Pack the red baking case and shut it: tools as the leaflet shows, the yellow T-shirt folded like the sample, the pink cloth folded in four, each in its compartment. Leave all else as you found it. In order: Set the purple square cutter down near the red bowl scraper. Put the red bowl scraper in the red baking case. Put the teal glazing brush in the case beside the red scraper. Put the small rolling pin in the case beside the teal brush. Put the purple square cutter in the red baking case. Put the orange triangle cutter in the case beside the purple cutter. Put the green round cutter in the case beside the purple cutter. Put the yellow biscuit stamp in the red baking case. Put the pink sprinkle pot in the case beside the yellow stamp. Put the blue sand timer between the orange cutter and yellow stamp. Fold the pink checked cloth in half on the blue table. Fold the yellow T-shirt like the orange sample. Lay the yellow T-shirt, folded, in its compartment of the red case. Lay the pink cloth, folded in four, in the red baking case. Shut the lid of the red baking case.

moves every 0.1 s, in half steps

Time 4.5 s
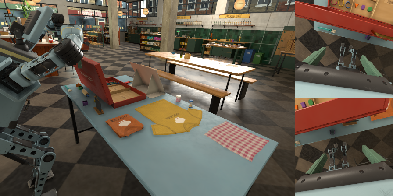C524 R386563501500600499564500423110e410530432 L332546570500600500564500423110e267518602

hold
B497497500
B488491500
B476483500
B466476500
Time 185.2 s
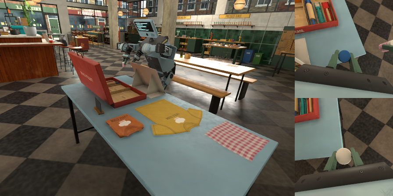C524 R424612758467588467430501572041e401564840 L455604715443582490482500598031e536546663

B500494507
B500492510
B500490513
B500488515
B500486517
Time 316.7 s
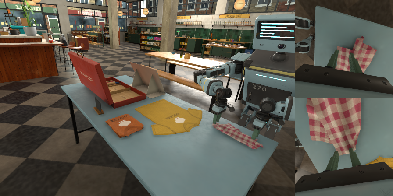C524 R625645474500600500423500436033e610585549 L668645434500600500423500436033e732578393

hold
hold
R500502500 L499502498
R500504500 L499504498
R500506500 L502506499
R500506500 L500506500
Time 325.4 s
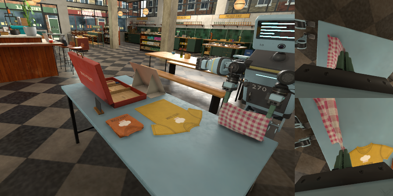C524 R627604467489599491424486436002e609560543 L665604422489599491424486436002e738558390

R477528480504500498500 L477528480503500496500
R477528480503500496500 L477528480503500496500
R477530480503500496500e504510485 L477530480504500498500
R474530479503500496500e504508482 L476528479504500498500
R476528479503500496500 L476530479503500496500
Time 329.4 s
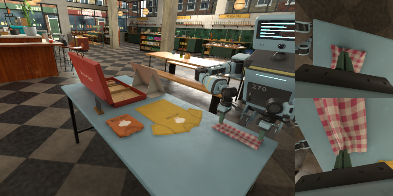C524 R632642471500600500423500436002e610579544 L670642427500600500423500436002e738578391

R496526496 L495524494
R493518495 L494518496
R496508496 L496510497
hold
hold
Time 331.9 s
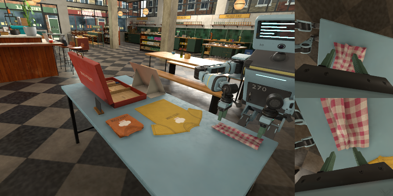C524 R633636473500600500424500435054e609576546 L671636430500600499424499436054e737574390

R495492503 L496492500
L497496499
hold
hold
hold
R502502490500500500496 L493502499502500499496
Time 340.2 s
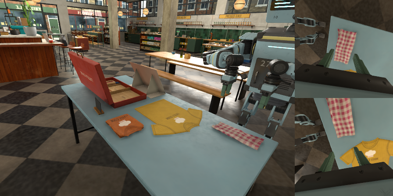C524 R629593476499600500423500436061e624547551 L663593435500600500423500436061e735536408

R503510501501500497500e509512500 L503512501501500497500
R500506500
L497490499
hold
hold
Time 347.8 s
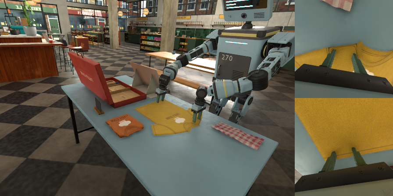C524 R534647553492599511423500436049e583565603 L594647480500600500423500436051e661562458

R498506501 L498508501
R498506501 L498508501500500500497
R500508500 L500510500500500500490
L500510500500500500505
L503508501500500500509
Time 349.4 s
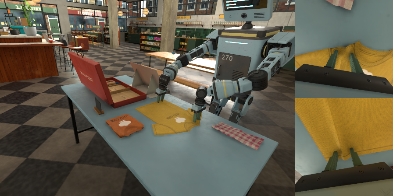C524 R534647553492599511423500436038e583565602 L593648480500600500423500436037e661562459

hold
L502508499
R500508500
R500508500501500502495 L502508499499500498493
hold
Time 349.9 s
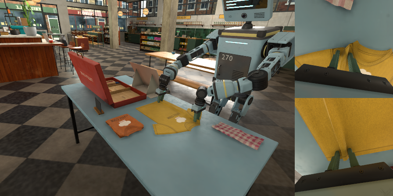C524 R534647553491599511423500436026e583565602 L593648480500600500423500436026e661562459

R499508503500500500494 L502508499500500500494
hold
R499508503500500500494 L502508499501500497494
hold
R498506501500500500494 L502508499500500500495
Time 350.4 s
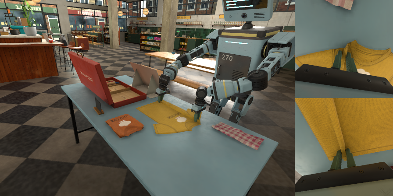C524 R534647553491599510423500436016e583565603 L593648480500600500423500436015e661562459

hold
R500508500500500500497 L502508499499500498496
hold
hold
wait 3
L502506499
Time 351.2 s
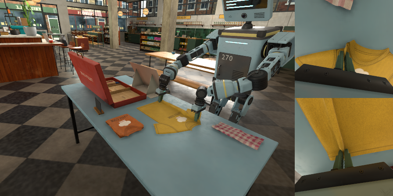C524 R534647553491599510423500436006e583565603 L593648480500600500423500436005e661562459

R501506502 L502508499
hold
hold
R500508500
hold
hold
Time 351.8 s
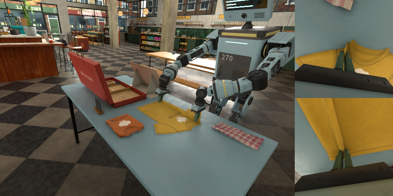C524 R534647553491599510423500436006e583565603 L593648480500600500423500436005e661562459

hold
hold
hold
hold
hold
hold
hold
hold
hold
hold
hold
L502510499
hold
L502508499
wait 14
L502510499
hold
L502508499
hold
hold
hold
hold
hold
hold
hold
hold
hold
hold
L502510499
hold
L502508499
hold
hold
R500500500 L501500497
R499490498 L502490495
R499478494501502502500 L503478492
R500466491501502502495 L502466490
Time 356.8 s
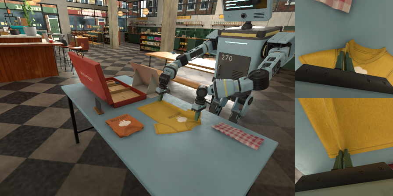C524 R534643552491599511423499436005e582564604 L594644479500600500423500436005e661561457

R504466489501500502500 L504464489499500503500
R504468489499500503500 L504466491497500504500
R505468488497500504500 L505468488496500502500
R505468488496500502500 L505468488496500502500
R505468488496500502500 L507468487497500504500
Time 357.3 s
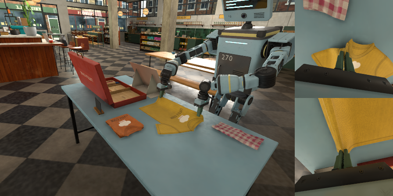C524 R535634549488599509423496436003e580561607 L595634476497600497423496436005e664556451

R507470487497500504500 L507468487497500504500
R506476490497500504500 L505476488
R504484494 L504486494498500501500
L503492496
hold
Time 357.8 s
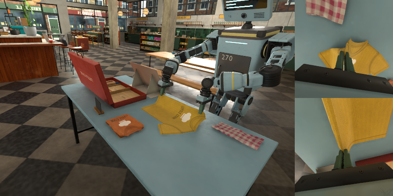C524 R536629547486599507423494436003e579559609 L596629474495600495423493436005e667553447

hold
hold
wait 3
R502502499 L501504502
hold
R500502500
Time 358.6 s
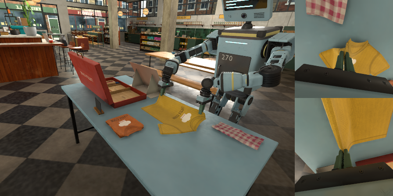C524 R536629547486599507423494436003e579559608 L596629474495600495423493436005e667553447

hold
hold
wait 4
R503488501499500503500 L502486499499500503500
R504474500497500504500 L504472498
R505458502495500503500 L504458500497500504500
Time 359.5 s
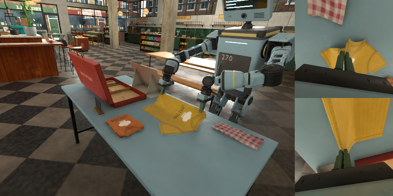C524 R536626547484599506423492436003e579558610 L596626474494600495424492436005e667551446

R508450503496500502500 L508452503497500504500
R508446503497500504500 L508446503497500504500
R508448503496500504500e490474525 L508446503497500504500
R509448504496500504500 L508446503496500504500
R510446506496500504500 L509446504496500504500
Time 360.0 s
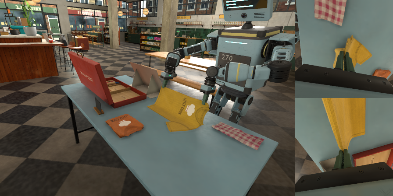C524 R539610548480598502424485437003e576552617 L599610475489599491424486436005e670544442

R513450507497500504500 L512448505497500504500
R513450507497500504500 L511448508497500504500
R510448506496500504500 L511448508496500504500
R511446508496500504500 L511448508496500504500
R513448512496500504500 L512448510496500504500
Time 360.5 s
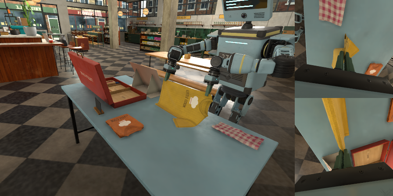C524 R542596550476597498425480437003e575547624 L602596477485598488425480437005e672538439

R513448512496500504500 L513448512496500504500
R513450513496500504500 L515448512496500504500
R516450514496500504500 L516450514496500504500
R518450513496500504500 L518450513496500504500
R517450516496500504500 L519450515496500504500
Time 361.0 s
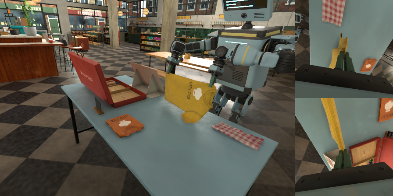C524 R546583553472596494426474438003e575543631 L606583480481597484426475438005e673531437

R519452515496500504500 L520452517496500506500
R520454517496500504500 L520456517496500504500
R522456518496500504500 L521456519496500504500e499470498
R522458521496500504500 L523456520497500504500
R524460521497500504500e504478525 L526458521496500504500
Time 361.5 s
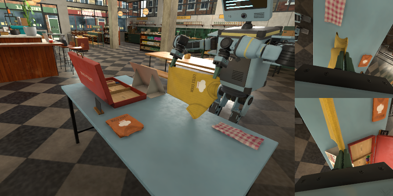C524 R552570559467594490427468439003e576538637 L612570486475595480427468439005e674524436

R527460522496500504500 L527460522496500504500
R530460523496500506500 L528460524496500504500
R530466523497500504500 L528464524496500504500
R522470521497500504500 L523472520497500504500e496474504
R516480514 L516482514499500503500e499474503
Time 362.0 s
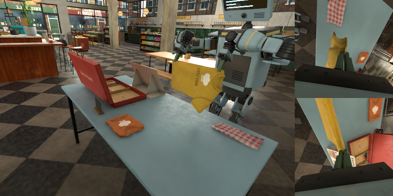C524 R560560565463592487429463440003e577534644 L619560491471593476429463440005e673517437

R508492507498500501500 L508492507
L503496501
hold
L500500500
hold
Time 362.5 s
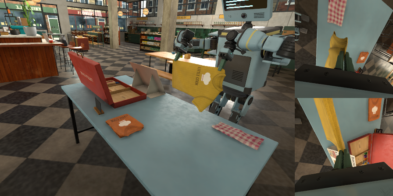C524 R560559565462592486429462441003e577533645 L620560492471593476429463441005e673515437

hold
R500498500 L500498500
L498498501
R499498498
hold
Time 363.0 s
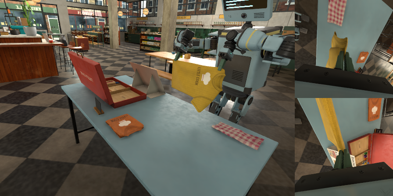C524 R560559565462592486429462441003e577533645 L620559492471593476429463441005e673515438

hold
hold
hold
hold
hold
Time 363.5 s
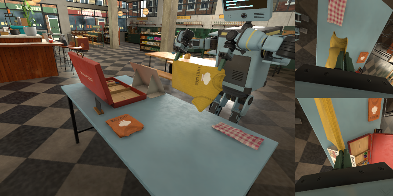C524 R560559565462592486429462441003e577533645 L620559492471593476429463441005e673515438

hold
hold
hold
hold
hold
hold
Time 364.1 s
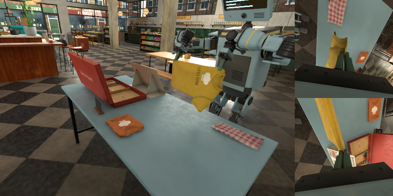C524 R560559565462592486429462441003e577533645 L620559492471593476429463441005e673515438

R496506497 L496508497
R492516493502500499500 L492516493499500498500
R485524488504500498500 L486524489501500497500
R481526485 L482528487501500497500
R480526483501500497500 L480530483501500497500
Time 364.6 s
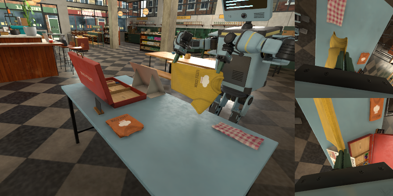C524 R558563563463592488429464440003e577535642 L618563491472593477428464440005e673518437

R479526481503500496500 L479526481503500496500
R477526480 L479524481
R477524480502500499500 L477524480502500499500
R477522480502500499500 L476522479504500498500
R477522480504500498500 L477522480503500496500
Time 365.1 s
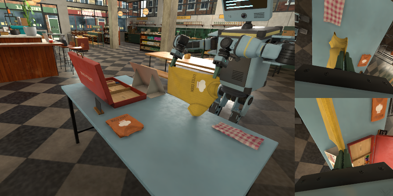C524 R552570558466593490428467439003e575538637 L612570485475594479427467440005e673523437

R477524480 L477524480501500497500
R475524481501500497500 L477524480502500499500
R478524482501500497500 L478524482504500498500
R479526481503500496500 L478526482503500496500
R479528481 L479526481503500496500
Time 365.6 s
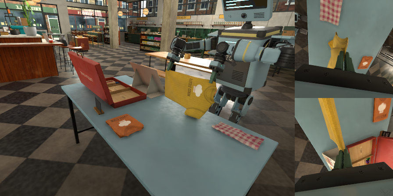C524 R545577552469595492427471439003e574540630 L604578480478596481427471439005e673526437

R478526482504500498500 L479526481503500496500
R478526482504500498500 L479526481
R478524482501500497500 L478526482502500499500
R479526484501500497500 L478526482504500498500
R480526483504500498500 L479526481503500496500
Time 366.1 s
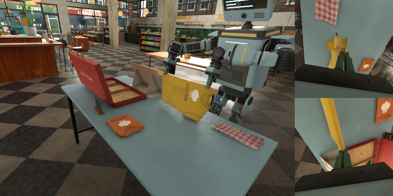C524 R538585547472596494426475438003e574543623 L598585474480597484426474438005e671530438

R479526481504500498500 L479526481503500496500
R479526481503500496500 L480526483503500496500
R478526482 L480528483
R478526482502500499500 L478526482502500499500
R478526482502500499500 L478526482504500498500
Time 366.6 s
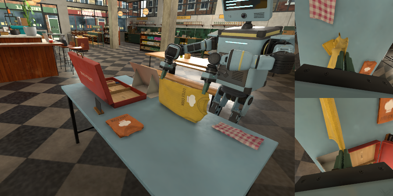C524 R532592542475597497425478437003e574545615 L592592469483598486425478437005e669534440

R479526484504500498500 L479526481503500496500
R479526484 L479526481503500496500
R479526481501500497500 L479526481
R480526483503500496500 L479526484502500499500
R478524482 L480526483503500496500
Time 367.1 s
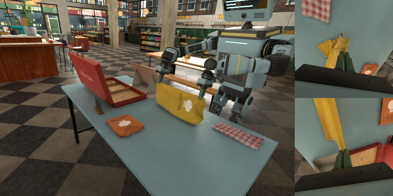C524 R527599538477597499425481437003e575546605 L587599465486598488425481437005e666537443

R478524482502500499500 L479526481
R479526481504500498500 L478526482502500499500
R479526481504500498500 L479526481501500497500
R479524484502500499500 L480526483503500496500
R482518487502500499500 L484520486
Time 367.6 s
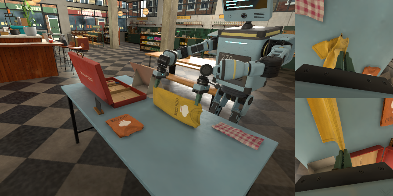C524 R521607532480598501424485437003e579547592 L581607459489599490424485436005e661541448

R488512490 L489514492
R496504496 L496506496
hold
hold
hold
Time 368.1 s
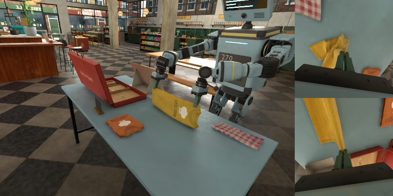C524 R519608531480598502424485437003e580547588 L579609458489599491424485436005e660542449

hold
hold
L499500498
hold
hold
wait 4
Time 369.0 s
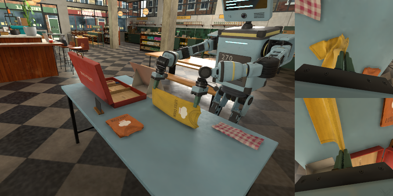C524 R519608531480598502424485437003e580547588 L579609458489599490424485436005e660542449

R504500504 L507498505
R513500512 L515498512
R522502518498500501500 L520500517498502501500
R526502521e486506556 L523500520499500503500
R526502521498500501500e488504551 L524500521499500503500
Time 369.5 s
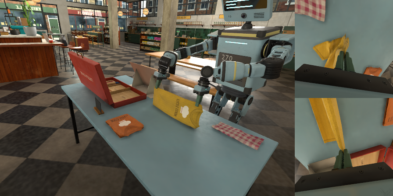C524 R524609535478598501424484437003e577548597 L584609462488599490424484437005e663542446

R525502519496500502500e494508546 L523502520497500504500
R522508518496500502500 L521506519497500504500
R520516517496500502500 L519514515
R519526515 L519524515498500501500
R516528514496500502500 L516528514497500504500
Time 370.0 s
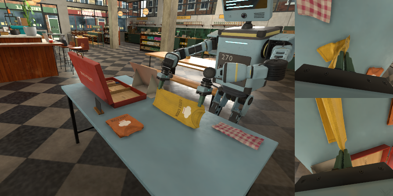C524 R530612539476597498425480437003e577552608 L589613467485598488425481437005e667543444

R518530513497500504500 L516530514497500504500
R518532513497500504500 L518532513497500504500
R517532512 L518532513497500504500
R516530514497500504500 L516530514497500504500
R516530514 L516528514497500504500
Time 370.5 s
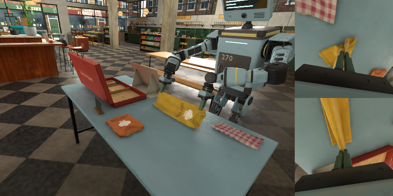C524 R534621543473596496425476438003e578557615 L594621471482597485425476438005e669548443

R516528514497500504500 L516528514496500504500e504508498
R516526514496500504500 L516528514496500504500
R518526513496500504500 L515526512497500504500
R516526514496500504500 L515526512497500504500
R515528512 L515528512497500504500
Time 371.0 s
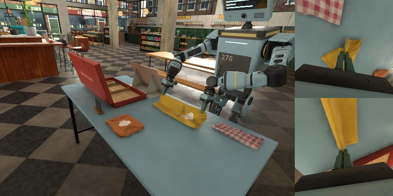C524 R539628547469595493426471439003e580561622 L599629474478596482426472439005e671551443

R516528514497500504500 L516526514496500504500
R518526513496500504500 L518526513496500504500
R519526515496500504500 L519524515496500504500
R519522515496500504500 L519522515496500504500
R519522515496500504500 L519524515496500504500
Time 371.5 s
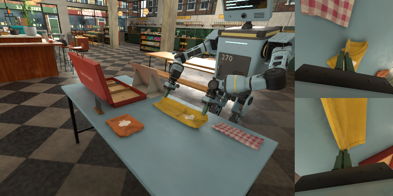C524 R544635551466593489427466440003e583565628 L604636479474594478428466440005e672556444

R519522515496500504500 L520522517496500506500
R521520519496500504500 L520520517496500506500
R522518518494500505500 L520518517496500504500
R522516518496500506500 L521516519496500504500
R522516518498500505500e507502523 L523516520496500504500
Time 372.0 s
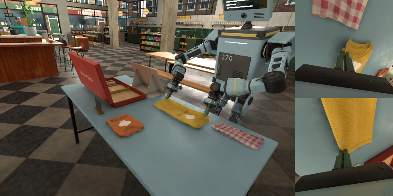C524 R550640556461591486429460441003e586567635 L609641483469592475429460441005e674560445

R523514520496500504500e507500523 L523516520496500504500
R523514520 L523514520497500504500
R520510517497498504500 L519508515497500504500
R514508511 L514506511
hold
